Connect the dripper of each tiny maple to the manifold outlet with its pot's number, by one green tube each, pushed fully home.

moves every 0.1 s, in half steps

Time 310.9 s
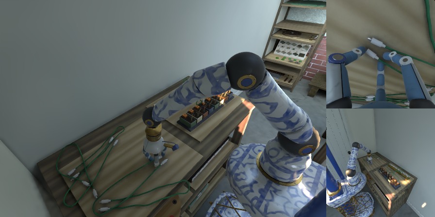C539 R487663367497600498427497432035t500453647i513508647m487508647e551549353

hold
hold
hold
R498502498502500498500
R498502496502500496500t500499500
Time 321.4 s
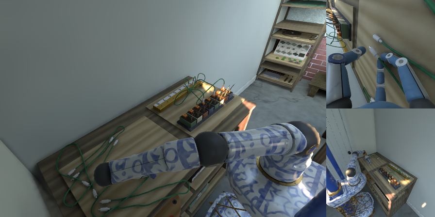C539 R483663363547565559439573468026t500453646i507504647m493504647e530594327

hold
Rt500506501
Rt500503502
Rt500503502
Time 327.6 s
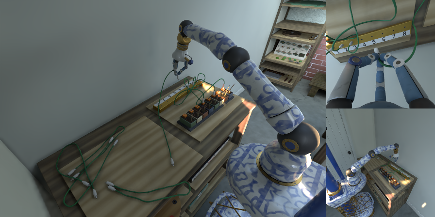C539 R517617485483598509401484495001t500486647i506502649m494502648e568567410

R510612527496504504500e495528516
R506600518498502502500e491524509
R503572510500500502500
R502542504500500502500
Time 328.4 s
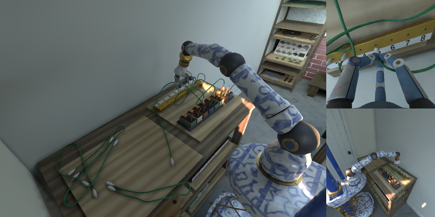C539 R519644491479598506402480498001t500486647i506502649m494502648e567574413

hold
hold
hold
R500512498
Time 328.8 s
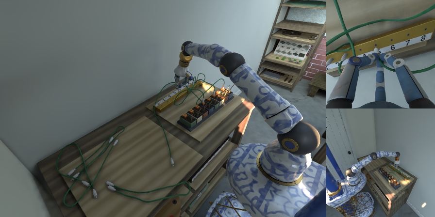C539 R519644491479598507402480498001t500486647i506502649m494502648e567574413

R498522496498500500500
R496522498
R498514502
R498508502
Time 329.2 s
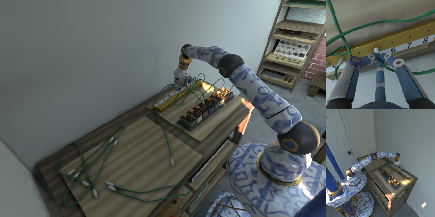C539 R519648490479598506402480498001t500486647i506502649m494502648e567575414

R498506502
R496508504
R498510504
R502512502499500494500m512494493
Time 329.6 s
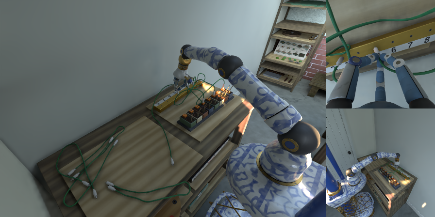C539 R518649491479598506402479498001t500487647i506503649m494502648e567577415

R506516499501500486500
R508518499500500482500t500508496i485492491m513494492
R510518499500500482500t500509496m514493491
R506516499501502488500i484491490m515492491
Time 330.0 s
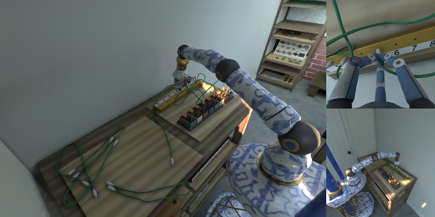C539 R520649491490599507401490497001t500487646i506503649m495503648e564581415

R504516498499500492500t500510495i483490489m516491490
Rt500511495i481490488m517490489
Rm518490488
hold
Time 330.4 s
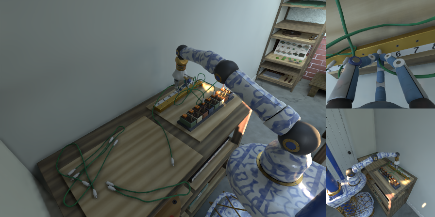C539 R520650491493599507400493497000t500487646i506503649m495503648e563582415

Ri481489488
hold
hold
hold
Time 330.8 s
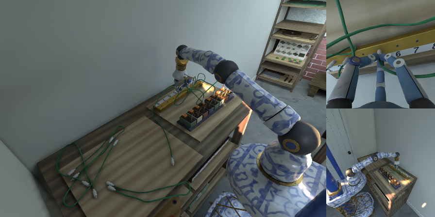C539 R520650491493599507400493497000t500487646i506503649m495503648e563582415

hold
hold
hold
hold
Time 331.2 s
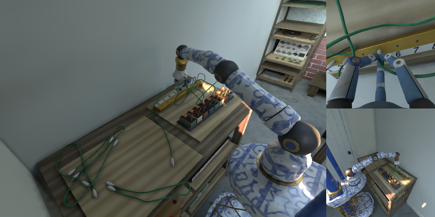C539 R520650491493599507400493497000t500487646i506503649m495503648e563582415

hold
R498520502
R498524502
R498528500
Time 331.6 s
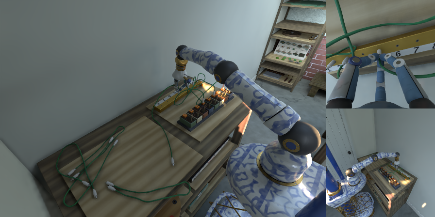C539 R520650491493599507400493497000t500487646i506503648m495503648e563583415

R500532500
R500534500
R500532502
R500528500
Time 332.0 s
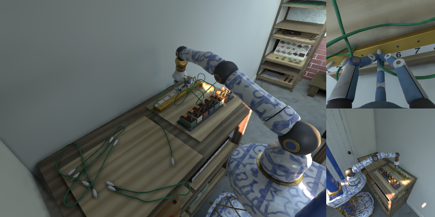C539 R520651491493599508400493497000t500487646i506503648m496503648e563583415

hold
hold
hold
R500512500
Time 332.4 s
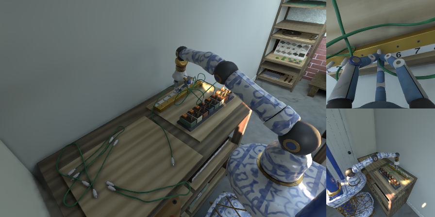C539 R520651491493599508400493497000t500487646i506503648m496503648e563583415

R500496500
R500492500
R500492500
Rt500512494i480490487
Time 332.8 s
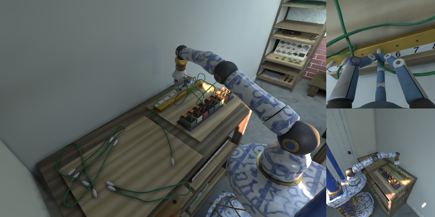C539 R520650491493600506400493497000t500487647i506502649m496503648e563583415

Rt500509496i483492490m513492492
Rt500507497i487494493m509494494
hold
Rt500506497i488494493m509494494
R502500498t500501499i495499496m501499497
R502502498t500490499i510508498m487507499
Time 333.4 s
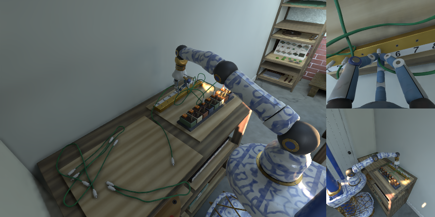C539 R520650491493600507400493497001t500486647i506502649m496503648e563583415

Rt500482500i521513498m477512499
R500498500t500483500i522513499m477512499
R500496500m485508500
R500490500i507504500
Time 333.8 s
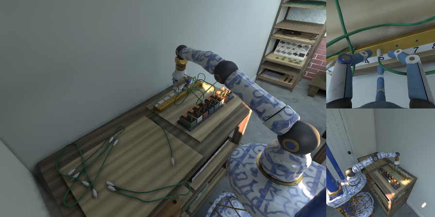C539 R520650491493600507400493497041t500469647i524514647m476514646e563583415

R502472498
R505450494
R509420485
R512398479500502500500
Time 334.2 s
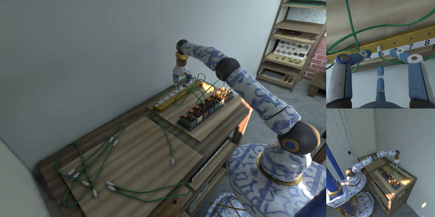C539 R521642490493600507400493497048t500467646i528516647m472516647e564577413

R512382471500504500500
R507382461500510500500
R490400453498520500500
R475424444498530500500
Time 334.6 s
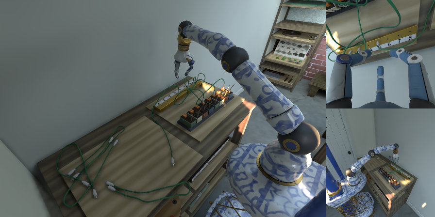C539 R522616481493599508400492505049t500467646i528516647m472516647e566565407

R475458424498538500500
R481480399498542502500e492414400
R488492385498542502500e499418392
R490498384496542500500
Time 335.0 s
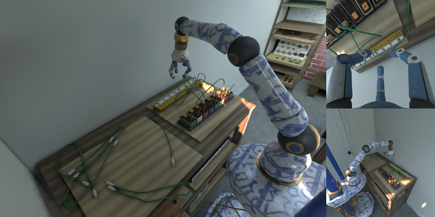C539 R517610462494599509406491534049t500467646i528516647m472516647e565550388

R490502386496544500500
R490502386498544502500
R490500384498544502500
R490500384498542500500
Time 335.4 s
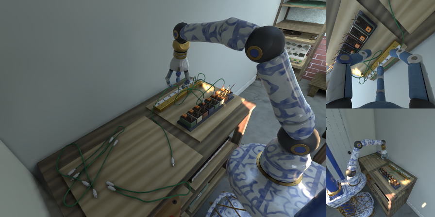C539 R515610438495599509422490562049t500467646i528516647m472516647e570538370

R488508387498542500500
R489518389498542500500
R489532393498542502500
R489548395498540502500
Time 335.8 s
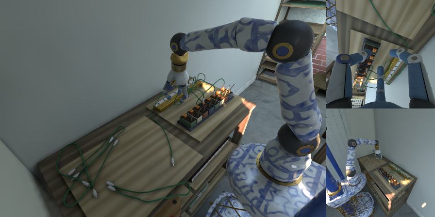C539 R512614414497599510445490583049t500467646i528516647m472516647e576533357

R490564403498538502500
R490576410498534502500
R493584416498532502500
R493590420498530502500e471512466
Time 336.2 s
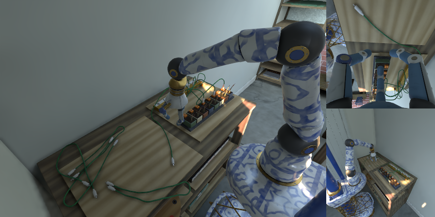C539 R511629395498599510468490594049t500467646i528516647m472516647e576533351

R491592420498530502500
R491592422500530502500
R494584428500526502500
R495572438500522502500
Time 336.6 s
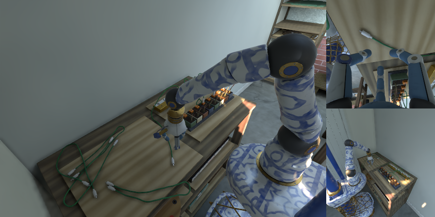C539 R509649378500599511488489599049t500467646i528516647m472516647e568537343

R496552454500518502500
R497534470498512502500
R499516486
hold
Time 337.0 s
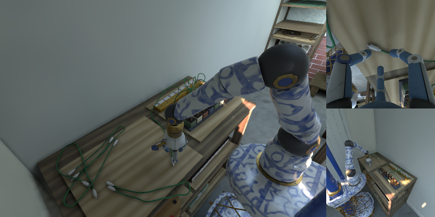C539 R508657371500599511498489599049t500467646i528516647m472516647e564540339

hold
hold
hold
Rt500492501i497498501m503498501
hold
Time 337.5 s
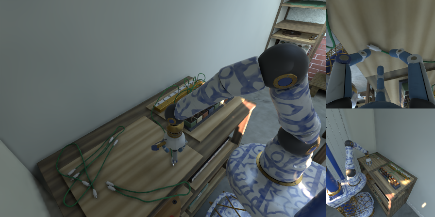C539 R508657371499599510498490599049t500466647i528516647m472516647e564540339

Rt500492500
Rt500493500i497498501m503499501
Rt500494500i497498501m503499501
Rt500496500i497498501m503498501
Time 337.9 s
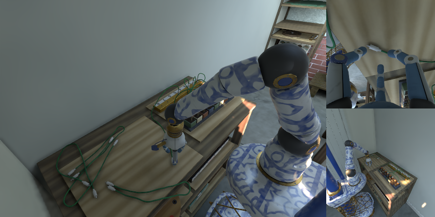C539 R508657371499599510498490599050t500455647i524513649m476514648e564540339

Ri496498500m504498500
Ri495497499m505497499
Ri494497499m505497499
Ri495497499m505497499
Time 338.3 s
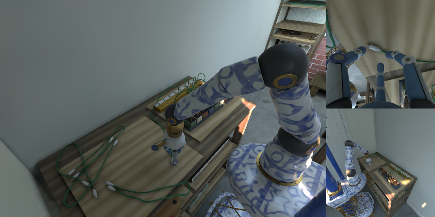C539 R508657371499599510497490599043t500454647i518510648m481511648e564540339

Ri495497499m505497499
Ri496498499m505497499
hold
hold
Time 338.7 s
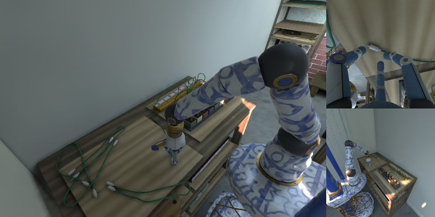C539 R508657371499599510497490599036t500454647i514508647m486508647e564540339

hold
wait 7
R496508504494496499500
R493518511488490499500
R491520515486488499500
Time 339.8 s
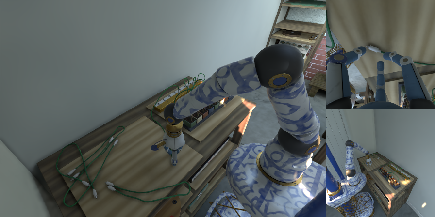C539 R508658372500600507495493600035t500454647i514508647m487507647e562541342

R491518511488490499500
R495514506
R498510502
R502508498
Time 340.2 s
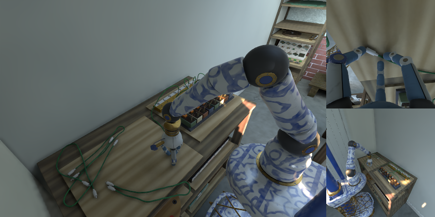C539 R506662373500600501490499599035t500454647i514508647m487507647e559543346

R502506498t500499499
R500506498
R500504496t500499499
R502504496
